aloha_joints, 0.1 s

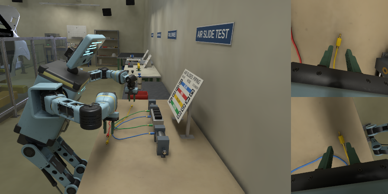R joints 117 45 -91 132 -90 100 9, 362 -203 72, -2 -19 -98, -98 20 -2, 34. L joints 122 65 -97 104 -100 92 -64, 497 417 72, 4 21 -98, 97 -22 0, 34. Torso joints 401. Base. Camera 507 -1296 634, 6 95 -30, 100 -6 3
[2.121, 1.141, -1.689, 1.819, -1.741, 1.613, -1.119, 0.31, 2.045, 0.790, -1.595, 2.307, -1.572, 1.750, 0.153, 0.31, 0.401, 0.000, 0.000, 0.000]

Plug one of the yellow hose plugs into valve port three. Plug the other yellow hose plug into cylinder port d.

[2.115, 1.149, -1.691, 1.818, -1.747, 1.605, -1.128, 0.31, 2.033, 0.792, -1.600, 2.321, -1.582, 1.745, 0.168, 0.31, 0.401, 0.000, 0.000, 0.000]
